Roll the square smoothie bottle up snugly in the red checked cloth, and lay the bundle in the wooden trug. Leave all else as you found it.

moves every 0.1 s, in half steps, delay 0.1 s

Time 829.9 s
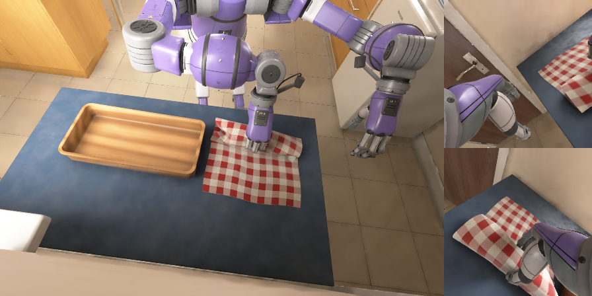C561 R533640338505594534490534407048t516511624i521576626m504574625r487571622e459587364 L595622327500600499517501599070t515496624i521411625m504411626r487410622e622607414

R500498497538500495500
R501500496538500495500
R499500492537500492500
R497502490536500494500
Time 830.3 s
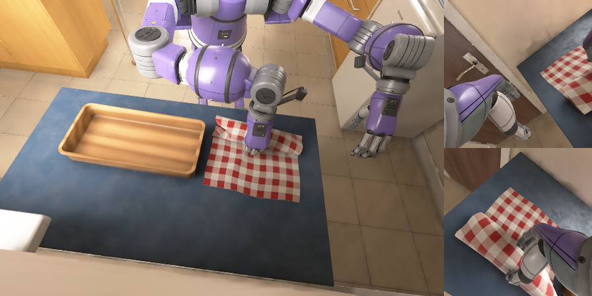C561 R533639338509580559492560420048t516511624i521575625m504573625r488571622e463591364 L595622327500600499517501599070t515496624i521411625m504411626r487410622e622607414

R498502489536500494500
R498502489535500495500
R499500492522500496500
Rt500515498
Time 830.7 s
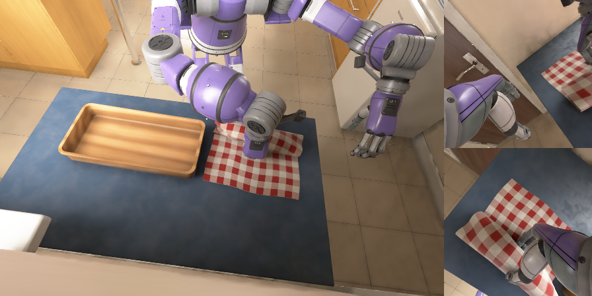C561 R532639337512562578495579438047t516513624i521575625m503573625r488570622e471595364 L595622327500600499517501599070t515496624i521411625m504411626r487410622e622607414

hold
hold
hold
R500498497497502500500
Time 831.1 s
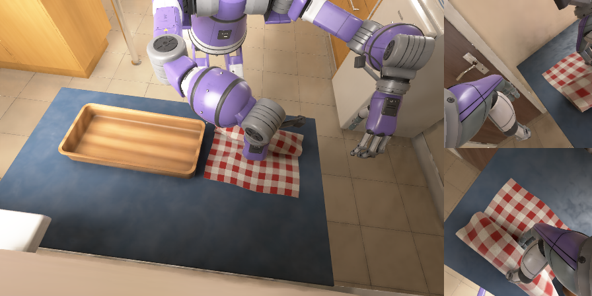C561 R532639337513561578496579439046t516513624i521575625m504573625r488570622e471595364 L595622327500600499517501599070t515496624i521411625m504411626r487410622e622607414

R499498494493502503500t499509500i500496500m501501500r500504500
R497498483482500505500t499497501i500508501m500512501r500515501
R495496472472500505500t499488500i500517500m500520500r500521501
R494496467465500505500t499484500i500519500m500519500
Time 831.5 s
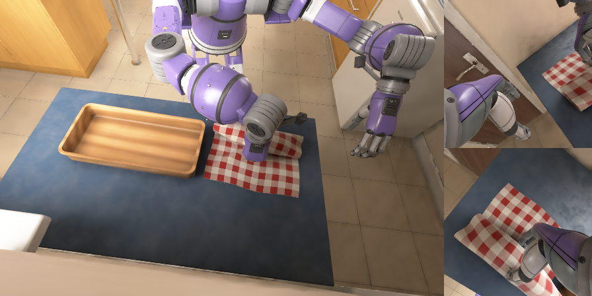C561 R532639332511573567493568427064t515508625i521586626m504587626r488587623e469592364 L595622327500600499517501599070t515496624i521411625m504411626r487410622e622607414

R494492467462500505500t500488499i500513499r500512499
R495488472464500506500i500505500
R496482478464500506500t500499500i500501500
R500478490464500506500
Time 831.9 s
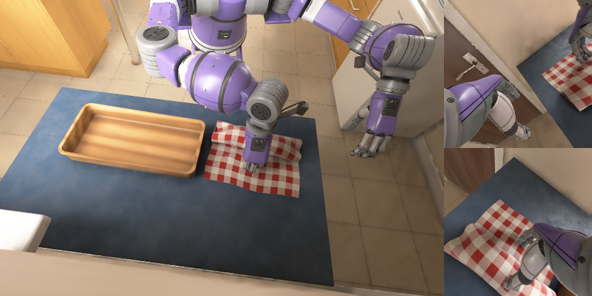C561 R530637326507587548491548413081t515499624i521595626m504594625r488595622e465588364 L595622327500600499517501599070t515496624i521411625m504411626r487410622e622607414

R500474503462500505500
R502478518464500506500
R504482529464500506500
R506486533464500506500
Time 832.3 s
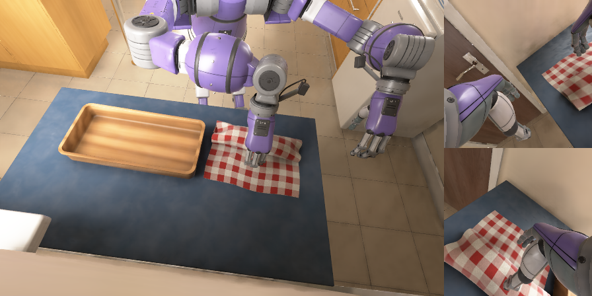C561 R531633328503598521489522403080t515499625i521595626m504594625r488595622e459582365 L595622327500600499517501599070t515496624i521411625m504411626r487410622e622607414

R506490533465500505500
R505492528467500506500
R505492518468500504500
R501496508480500503500
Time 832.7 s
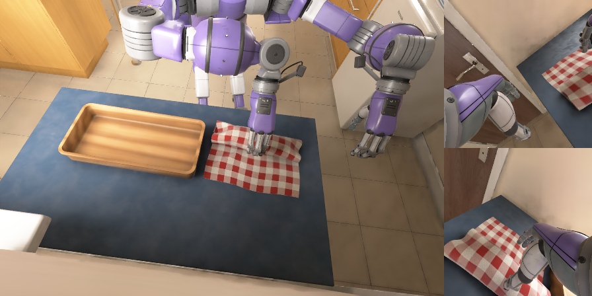C561 R532631333500600495489495401080t515499625i521595626m504594625r488595622e459578366 L595622327500600499517501599070t515496624i521411625m504411626r487410622e622607414

hold
R500500500
hold
hold
R501504508
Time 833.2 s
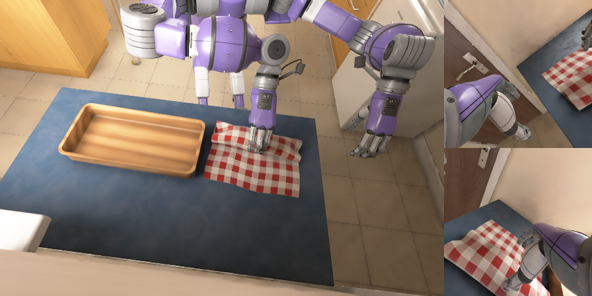C561 R532630333499600493489493401080t515499625i521595626m504594625r488595622e460577366 L595622327500600499517501599070t515496624i521411625m504411626r487410622e622607414

R501506516497500500500
R503506517
R502504514
R501502508
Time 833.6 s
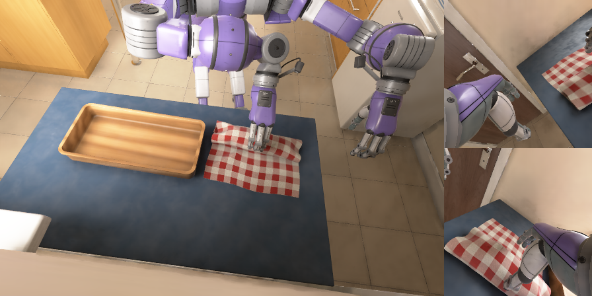C561 R532632336499600492489492401080t515499625i521595626m504594625r488595622e460578366 L595622327500600499517501599070t515496624i521411625m504411626r487410622e622607414

hold
hold
hold
R501522498t500505500i500496500m500494500r500495500
R500544497t500510500i500491500m500489500r500489500
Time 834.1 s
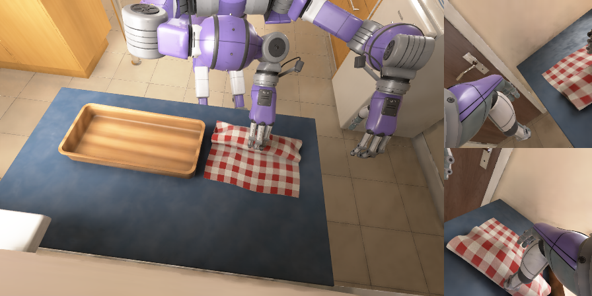C561 R532633336499600492489492401079t515500625i521594626m504594625r488594622e460578366 L595622327500600499517501599070t515496624i521411625m504411626r487410622e622607414

R500548497t500511500i500490500m500488500r500489500
R500536497t500511500i500490500m500488500r500488500
R500520497t500510500i500490500m500488500r500488500
Rt500510500i500490500m500495500r500490500
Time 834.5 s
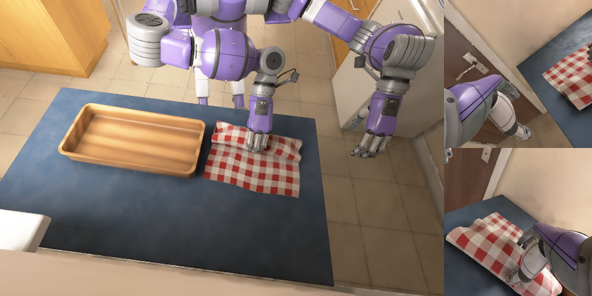C561 R532641336499600492489492401052t515512625i521581626m504578625r488579622e461583365 L595622327500600499517501599070t515496624i521411625m504411626r487410622e622607414

R500500500499500502500t500509500i500495500m500495500r500495500
Rt500498500i500494500m500495500r500497500
R500502500i500493499
Rt500500499i500497499m500499499
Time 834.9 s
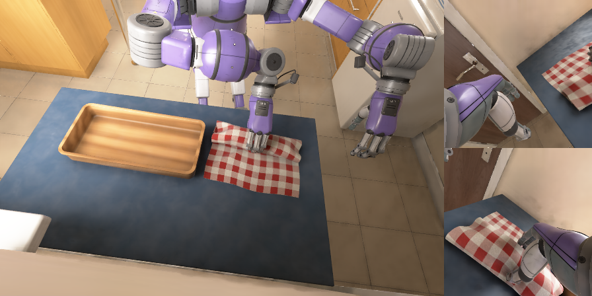C561 R532641335498600491489491401051t515510625i521577626m504575626r488573622e461582365 L595622327500600499517501599070t515496624i521411625m504411626r487410622e622607414

Rt500507499i500497499m500498499r500497500
Rt500513499i500495499m500498499
Rt500516499i500492499m500496499
hold
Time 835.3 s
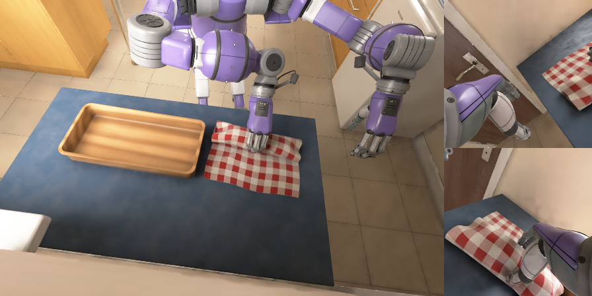C561 R532641336498600491489491401050t515511625i521577625m504575625r488573622e461583365 L595622327500600499517501599070t515496624i521411625m504411626r487410622e622607414

Rr500497499
R500498500503500500500m500495499
R500498497515500496500t500516498
R499496494529500493500i500491499
R500494497536500494500
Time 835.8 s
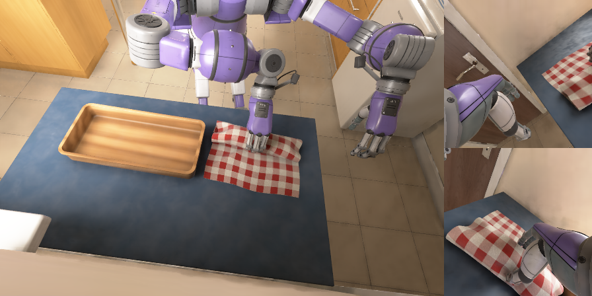C561 R532641335500600502489503401050t516511625i521577625m504575625r487573622e460583365 L595622327500600499517501599070t515496624i521411625m504411626r487410622e622607414

R500494503538500495500
R501496506538500495500r500496500
R501496506536500494500
R501496506537500492500
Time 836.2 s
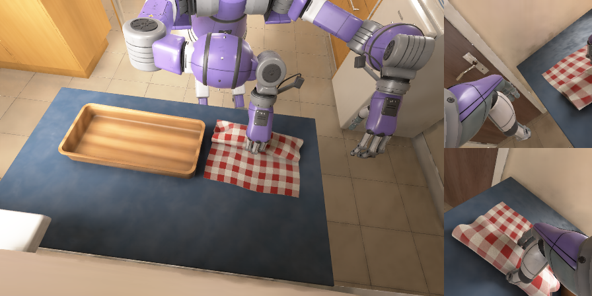C561 R533640337505595530489530405049t516511624i521577625m504575625r487572622e459586365 L595622327500600499517501599070t515496624i521411625m504411626r487410622e622607414

R500498503538500495500
R501498498538500495500
R501498496536500494500t500516498
R497500493536500494500
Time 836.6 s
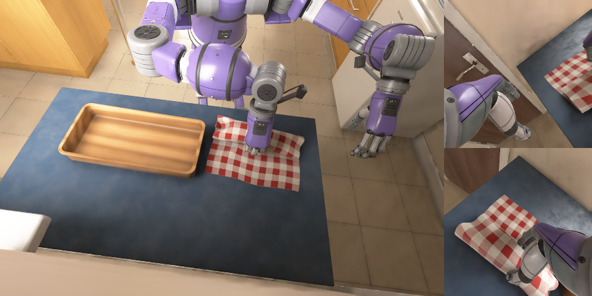C561 R533639338509583555492556418049t516512624i521577626m504575625r487572623e462590364 L595622327500600499517501599070t515496624i521411625m504411626r487410622e622607414

R497500490536500494500
R498502489538500495500m500494499
R498502489535500495500
R499502492522500496500
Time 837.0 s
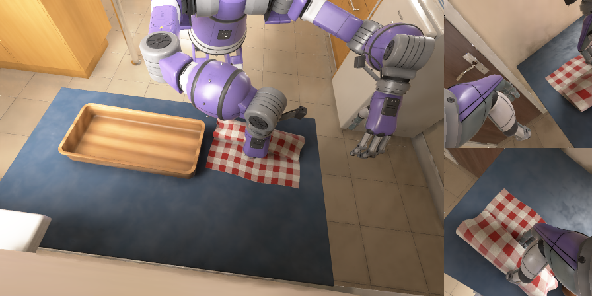C561 R532639337512564576494577436049t516512624i521577626m504575626r487572623e469594364 L595622327500600499517501599070t515496624i521411625m504411626r487410622e622607414

Rr500496499
R500498500i499490499
hold
R500498500
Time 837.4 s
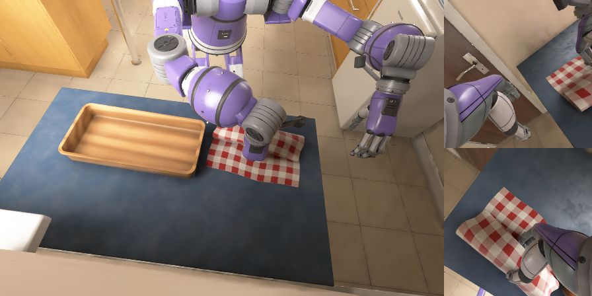C561 R532639337512561578495579439047t516513624i521576626m503574626r487571622e471594364 L595622327500600499517501599070t515496624i521411625m504411626r487410622e622607414

R500500500t500515498
R498500499497500500500t500510499i500495499m501498499r501501500
R498498496494500501500t499498500i500506500m501509500r500513500
R498498486483500503500t499488500i500516500m500518500r500520500
